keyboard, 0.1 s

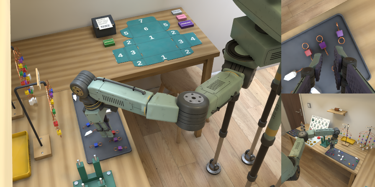R -167 899 704, 20 98 -4, -16 0 -99, 19. Base. Camera 983, -3 71 71, 100 4 0

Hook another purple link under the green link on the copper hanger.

> d6 f5 w2 q6
